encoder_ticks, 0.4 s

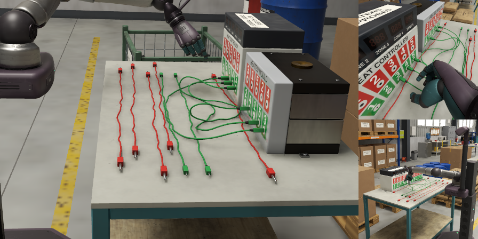R joints -71 75 -83 82 49 49 93, 663 199 135, 54 22 -81, 19 -97 -13, 19, tips 15 23 124, 15 71 125, 7 44 74, -10 40 66, -21 39 59. Torso joints 680. Base. Camera 357 -1601 574, 12 93 -36, 99 -11 5
1244,2899,1101,2977,2609,2603,3111,19,15,23,124,15,71,125,7,44,74,-10,40,66,-21,39,59,680,0,0,2048

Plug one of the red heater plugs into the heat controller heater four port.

1202,2928,1131,2905,2596,2545,3079,19,15,23,124,15,71,125,7,44,74,-10,40,66,-21,39,59,680,0,0,2048
